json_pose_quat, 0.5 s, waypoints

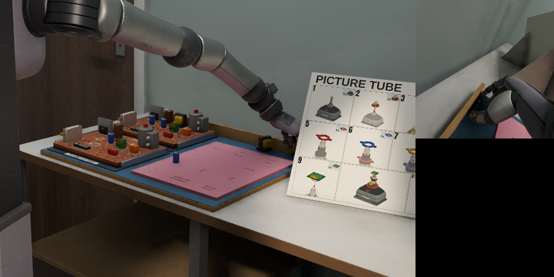R 596 -514 44, 40 -12 -91, -29 -96 0, 25, tips 12 13 105, 13 65 105, 5 37 62, -9 34 55. Base. Camera -1056 -799 550, 91 30 -28, 32 -95 3
{"arm": {"position": [0.596, -0.514, 0.044], "rotation": [0.032, 0.966, -0.142, 0.214], "gripper": 0.025, "thumb": [0.012, 0.013, 0.105], "index": [0.013, 0.065, 0.105], "middle": [0.005, 0.037, 0.062], "ring": [-0.009, 0.034, 0.055]}, "base": [0.000, 0.000, 0.000]}

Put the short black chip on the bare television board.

{"arm": {"position": [0.595, -0.513, 0.040], "rotation": [0.033, 0.965, -0.150, 0.212], "gripper": 0.026, "middle": [0.005, 0.037, 0.061]}}
